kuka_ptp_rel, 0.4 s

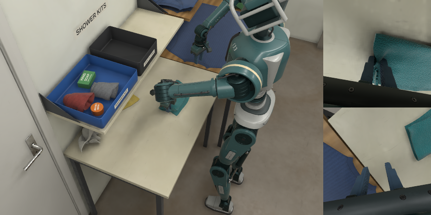R joints 90 56 -124 112 -103 58 -101, 378 -262 903, -1 2 -100, 33 94 2, 34. L joints 76 20 -124 84 -100 46 -108, 420 84 797, 0 -9 -100, 1 -100 9, 14. Torso joints 505. Base. Camera -87 1227 2255, 28 -59 -76, -91 -42 -1

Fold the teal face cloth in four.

L: PTP_REL {A1 0.07, A2 -0.43, A3 -0.01, A4 0.01, A5 -0.30, A6 0.26, A7 0.64}
L: GRIP(9.0)
